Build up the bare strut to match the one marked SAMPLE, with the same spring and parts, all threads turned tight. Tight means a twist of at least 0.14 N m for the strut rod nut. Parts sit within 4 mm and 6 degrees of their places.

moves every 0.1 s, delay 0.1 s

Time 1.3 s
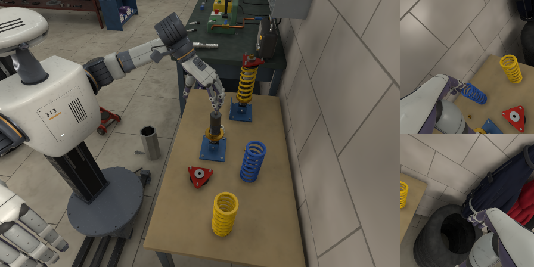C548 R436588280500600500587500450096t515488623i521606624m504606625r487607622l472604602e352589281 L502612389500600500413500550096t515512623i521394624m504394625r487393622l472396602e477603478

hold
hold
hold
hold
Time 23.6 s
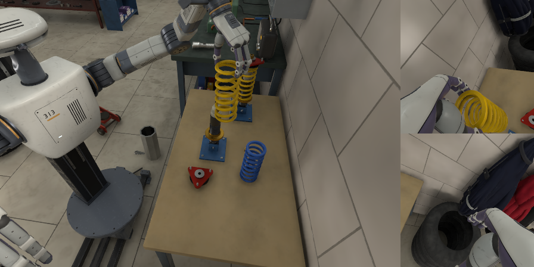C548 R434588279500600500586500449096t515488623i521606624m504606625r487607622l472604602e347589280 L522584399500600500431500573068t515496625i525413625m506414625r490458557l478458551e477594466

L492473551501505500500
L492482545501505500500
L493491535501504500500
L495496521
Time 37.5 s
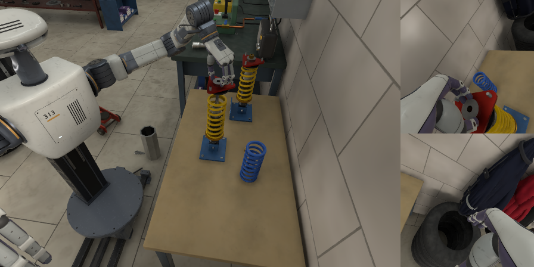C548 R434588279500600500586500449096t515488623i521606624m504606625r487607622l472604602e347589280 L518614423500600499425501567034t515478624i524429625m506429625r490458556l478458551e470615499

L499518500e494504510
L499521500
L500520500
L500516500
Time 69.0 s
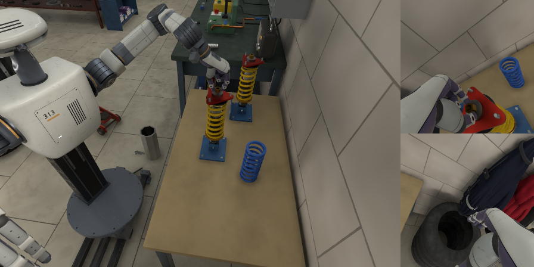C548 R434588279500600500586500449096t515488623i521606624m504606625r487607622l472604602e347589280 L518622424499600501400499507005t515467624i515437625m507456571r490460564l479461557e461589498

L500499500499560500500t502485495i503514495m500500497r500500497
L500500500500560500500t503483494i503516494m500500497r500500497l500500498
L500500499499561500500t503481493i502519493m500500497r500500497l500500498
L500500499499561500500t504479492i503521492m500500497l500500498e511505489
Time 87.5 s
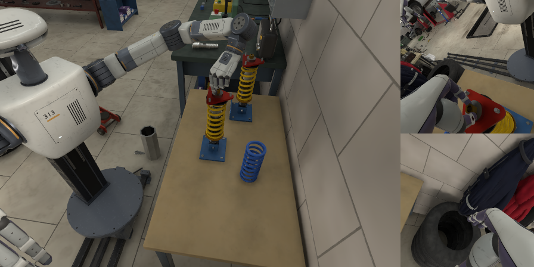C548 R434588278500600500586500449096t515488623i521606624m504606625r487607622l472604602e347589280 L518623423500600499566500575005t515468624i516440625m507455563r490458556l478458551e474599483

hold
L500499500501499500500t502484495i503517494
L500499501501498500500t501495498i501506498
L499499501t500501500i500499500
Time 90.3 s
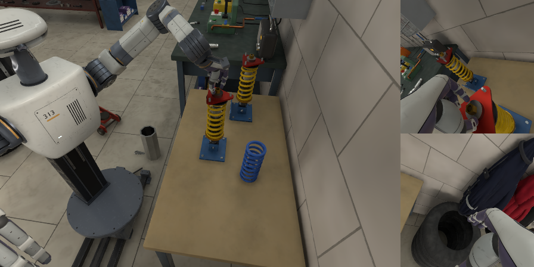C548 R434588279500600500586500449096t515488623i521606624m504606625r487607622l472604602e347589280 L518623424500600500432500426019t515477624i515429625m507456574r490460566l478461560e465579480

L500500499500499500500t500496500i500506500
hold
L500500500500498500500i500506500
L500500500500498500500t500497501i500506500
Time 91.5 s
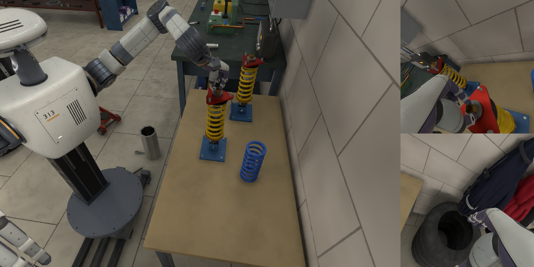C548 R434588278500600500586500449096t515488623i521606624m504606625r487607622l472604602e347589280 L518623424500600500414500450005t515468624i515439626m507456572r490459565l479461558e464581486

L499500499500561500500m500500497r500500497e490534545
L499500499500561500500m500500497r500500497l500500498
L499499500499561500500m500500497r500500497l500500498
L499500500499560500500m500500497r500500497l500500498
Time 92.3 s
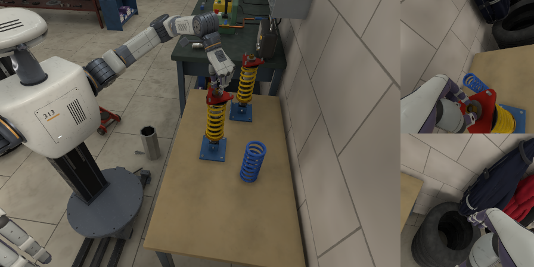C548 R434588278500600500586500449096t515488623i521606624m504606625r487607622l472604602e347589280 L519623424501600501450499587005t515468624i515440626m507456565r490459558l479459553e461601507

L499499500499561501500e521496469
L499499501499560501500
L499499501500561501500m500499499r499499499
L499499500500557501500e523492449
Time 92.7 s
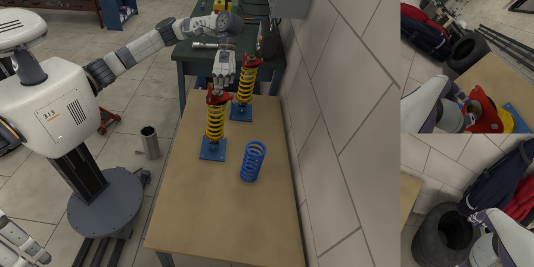C548 R434588278500600500586500449096t515488623i521606624m504606625r487607622l472604602e347589280 L519623423501600500527500596005t515468624i515440626m507456563r490459556l478459552e468601497

L499499500500539501500
L499499501500518501500
hold
hold
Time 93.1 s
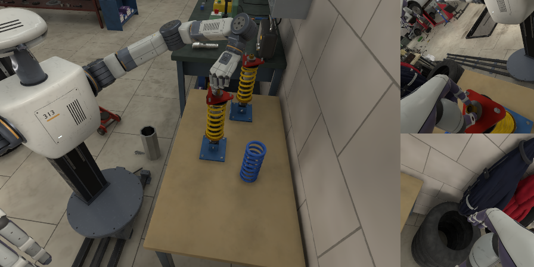C548 R434588278500600500586500449096t515488623i521606624m504606625r487607622l472604602e347589280 L518623423500600499566500575006t515468624i515440626m507455562r490458556l478459551e474599483

hold
Lt501489497i502513496
L499499501501499500500t500499500i500500501
L499499501501498500500t500502500i500498500
L500499501500498500500t500504500i499497499
L500500500t501510500i500490499m500500502r500501502l500501502
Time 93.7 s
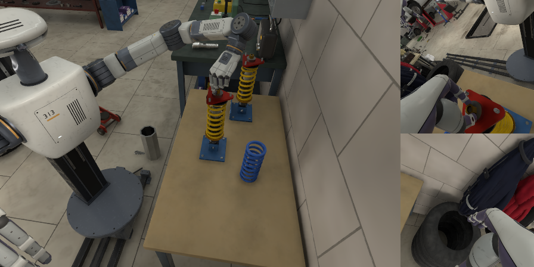C548 R434588278500600500586500449096t515488623i521606624m504606625r487607622l472604602e347589280 L518623424500600500565500576008t514470624i515438627m507455562r490458556l478459551e474599483

L500500500500495500500t501508500i500489499m500503504r501503503l500501504
L500501500501477500500t500503500i500494499m499500505r500501506l500501503
L500500500500457500500i500499500m499500506r500500504l501502503e482504540
L499499501500444499500i500502500m500500506r500501503l501502503
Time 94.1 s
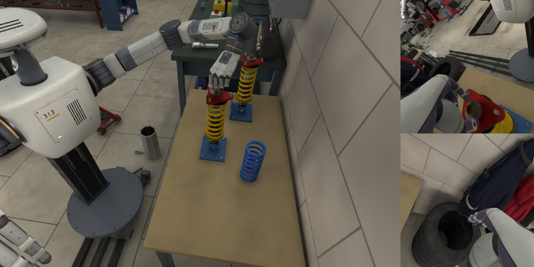C548 R434588278500600500586500449096t515488623i521606624m504606625r487607622l472604602e347589280 L518623423500600501557499582021t515478624i515428625m507457566r490460560l478460555e473599486

L499499501499440499500m500500502r500500502l501501503
L499499500499439499500m500500502r500500502e475506539
L500500499499439500500m500500502r500500502
L500500499499440500500r500500502l500500501
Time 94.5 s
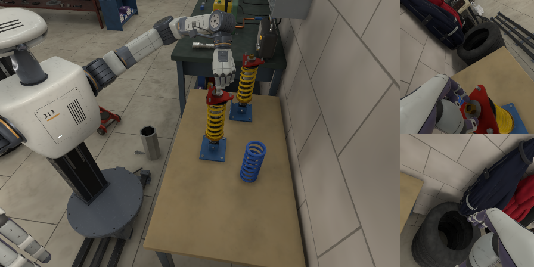C548 R434588279500600500586500449096t515488623i521606624m504606625r487607622l472604602e347589280 L518623424500600501485499599019t515477624i515429625m506456571r490460564l479462558e464601502

L500500499499440499500m500500502e489492510
L500500499500440499500r500499501
L500499499500440499500l500499501
L500500499500440500500e503470478
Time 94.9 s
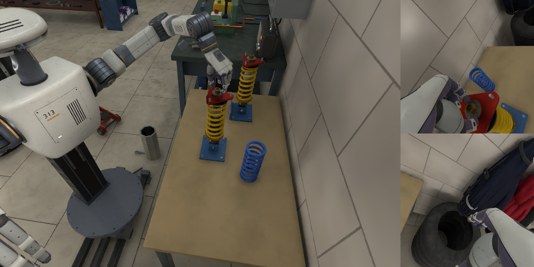C548 R434587279500600500586500449096t515488623i521606624m504606625r487607622l472604602e347589280 L518623424500600500419500559019t515477624i515429625m506457573r490460565l478462559e460599507

L500500500500440500500e509471468
L500499500501439500500
L500500500501439500500
L501500499501440500500e510469448
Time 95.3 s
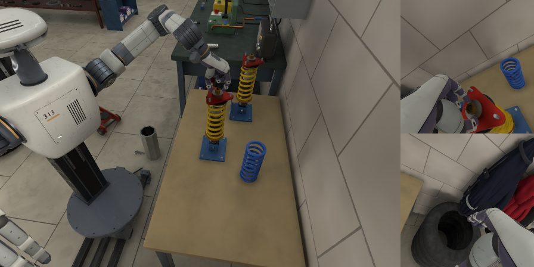C548 R434588278500600500586500449096t515488623i521606624m504606625r487607622l472604602e347589280 L518623424500600499401500484019t515477624i515429625m506457574r490460566l478461560e462589497

L500501499501443500500
L499500499501462500500
L499500500501482501500
hold
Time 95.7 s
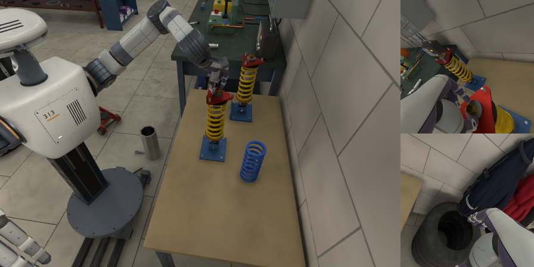C548 R434588278500600500586500449096t515488623i521606624m504606625r487607622l472604602e347589280 L518623423501600500435500424019t515477624i515429625m506457574r490460566l478461560e466580480

hold
hold
Lt500495500i500505500
L500500499500499500500
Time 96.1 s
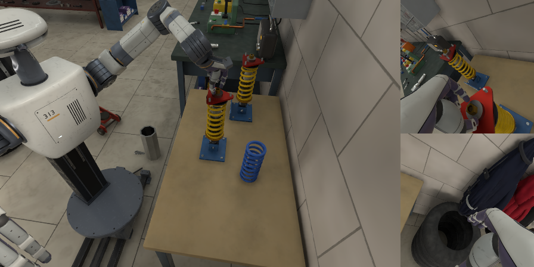C548 R434588279500600500586500449096t515488623i521606624m504606625r487607622l472604602e347589280 L518623424500600500438500422019t515477624i515429625m506457574r490460566l478461560e466580479

Lt500495500i500505500
L500500500500499500500t500495500i500505500
L500500500500499500500t500496500i500505500
Lt500496500i500505500
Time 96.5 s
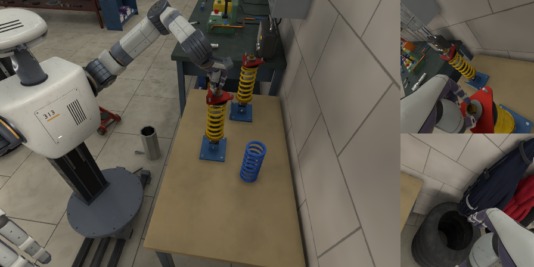C548 R434588279500600500586500449096t515488623i521606624m504606625r487607622l472604602e347589280 L518623424500600500438500421010t515471624i515435625m506457574r490460566l478461560e466580478

L500500500500499500500t500495500i500501500
L500500500500502500500t500494498i501507498
L500501500500519500500t502483494i504519493m500500498r500500498l501500498e495502516
L500501501500538500500t503472488i505529487m500500497r500500497
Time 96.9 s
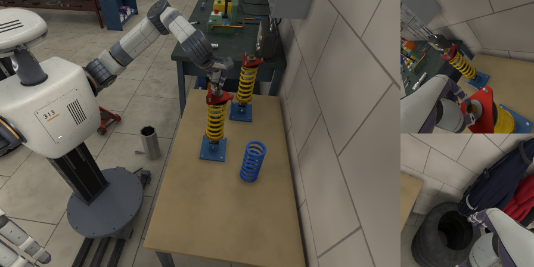C548 R434588278500600500586500449096t515488623i521606624m504606625r487607622l472604602e347589280 L518623423500600500439500421006t515468625i515437626m506457574r490460566l478461560e466580478

L500500501500550500500t504470487i506531485m500500497r500500497l501500497
L500500500500553500500i504531485m500500497r500500497e491524545
L500500500500553500500t504470486m500500497r500500497l501500498
L500500500499554500500m500500497r500500497l500500498
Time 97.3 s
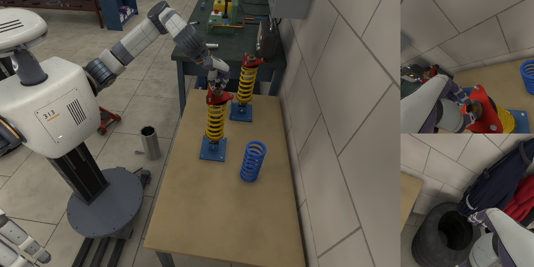C548 R434588279500600500586500449096t515488623i521606624m504606625r487607622l472604602e347589280 L518623424500600501406500466004t515467624i516439625m507456570r490460562l479461557e463585492

L500500500499553500500m500500497r500500497l500500498e492531533
L500500500500553500500
L500499500500554500500m500500497r500499497l500499498
L500500500500553500500
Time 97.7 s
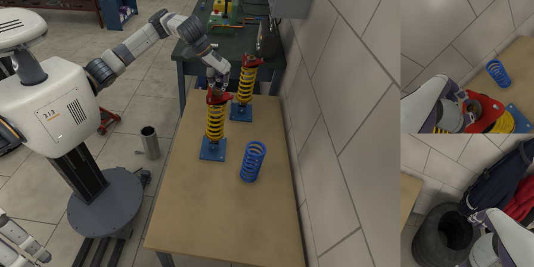C548 R434588279500600500586500449096t515488623i521606624m504606625r487607622l472604602e347589280 L518623424500600500406500535004t515466624i516439625m507456567r490460559l479461554e460596505

L500500500499554500500e503512502
L500499499500552500500m500499498r499499499l500499498
L500499499500542500500
L499499499500530500500
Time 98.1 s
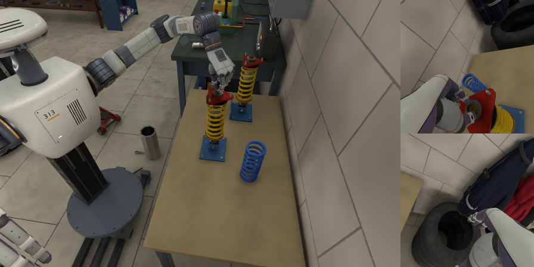C548 R434588279500600500586500449096t515488623i521606624m504606625r487607622l472604602e347589280 L519623424500600500450500587004t515466624i516439625m507456564r490459557l478459552e461602506

L499499499499522500500t504470486r500498499
L499499500500520500500
L499499500500520500500
L499499499500519500500e506495489
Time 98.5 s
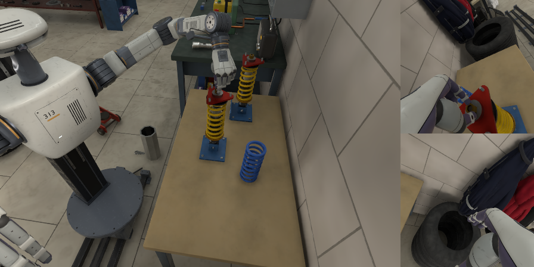C548 R434588279500600500586500449096t515488623i521606624m504606625r487607622l472604602e347589280 L519623424500600500483500599004t515466624i516439625m507455563r490457556l478459551e464602503

L499499499500519500500
L498499499500520500500
L498499500501520500500
L498499500501520500500
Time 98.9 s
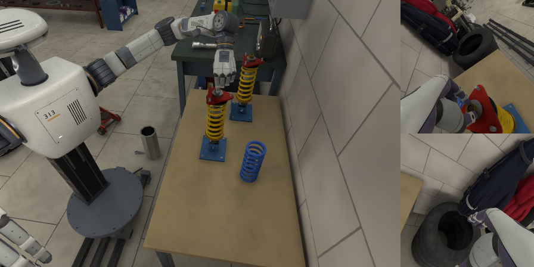C548 R434588279500600500586500449096t515488623i521606624m504606625r487607622l472604602e347589280 L519623424500600499509501600004t517466624i516439625m507455563r490457556l478459551e467601498

L498499500501520500500
L497499500500520500500
L497499500500520500500
L497499500501519500500t498471487e507495483
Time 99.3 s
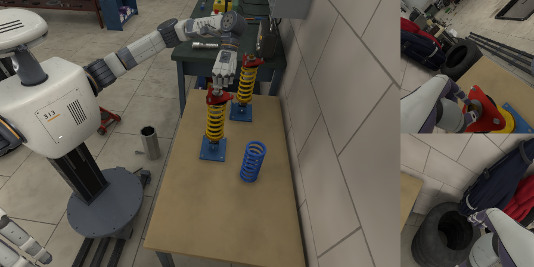C548 R434588278500600500586500449096t515488623i521606624m504606625r487607622l472604602e347589280 L519623423501600499534500594004t520466624i515439625m507455563r490457556l478459551e470601492

L497499500501513501500
hold
Lt495470487i506531485
hold
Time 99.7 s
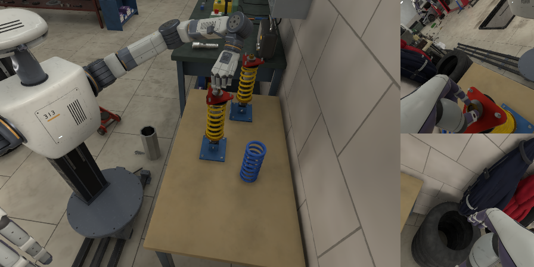C548 R434588278500600500586500449096t515488623i521606624m504606625r487607622l472604602e347589280 L519623423500600499550501587004t522466624i515439625m507455563r490457556l478459551e473600488

hold
L497499501501508500500t494470487
L497499501501516500500
L497499501501521500500
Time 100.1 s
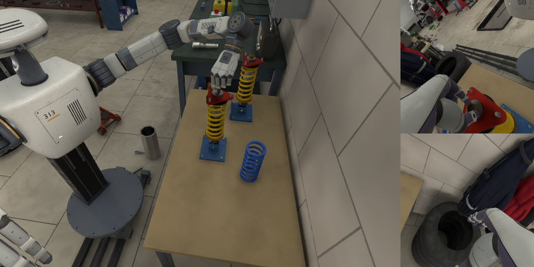C548 R434588279500600500586500449096t515488623i521606624m504606625r487607622l472604602e347589280 L519623423500600499555501584004t521466624i515439625m507455563r490457556l478459551e473599487

L497500501501521500500t493470486i506532484
L498500501501514500500
L498500502501507500500
Lt491470486
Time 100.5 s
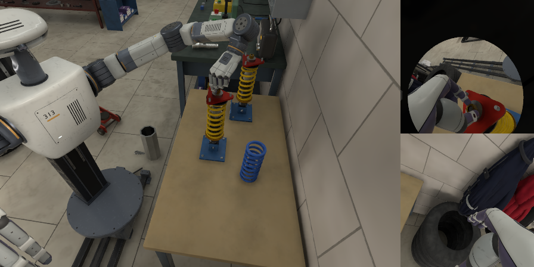C548 R434588278500600500586500449096t515488623i521606624m504606625r487607622l472604602e347589280 L518623423500600500572500570004t520466624i516439625m507455563r490457556l478459551e476599480

hold
L503500496
Lt499485495i502515494
L503499496500499499500t501500500i499500500
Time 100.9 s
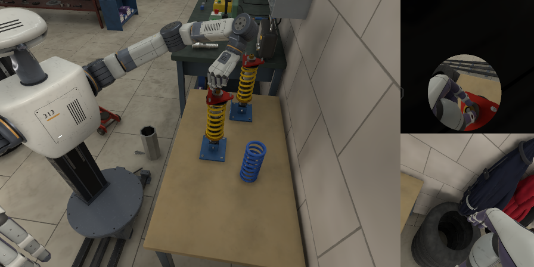C548 R434587279500600500586500449096t515488623i521606624m504606625r487607622l472604602e347589280 L518623425500600500572500569002t516465624i517442625m507455563r490457556l478459551e475599481

L503500496500498499500t500502500i500498500
Lt499503500i500496500
L502500498501498500500t497509500i500491500m500500502r500501502l500501501
Lt496509499i498490500m500501506r500502505l501503503
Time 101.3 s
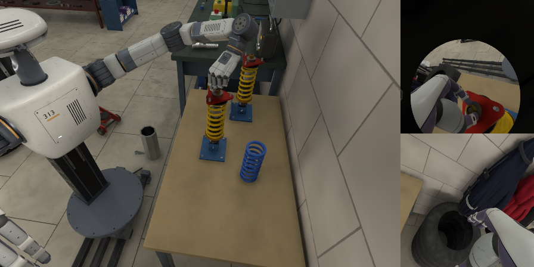C548 R434588279500600500586500449096t515488623i521606624m504606625r487607622l472604602e347589280 L518623423500600500572500570009t518471625i517437625m507455563r490457556l478459551e475599481

L500500500500486500500t497507499i498494500r500501504l501502505e494497514
L500500501500465500500t499502500m500500506r500502506
L500500502500447500500m500500506r500501505l500500502
L499500502500439500500t501498500r500501504l500500502e475508552
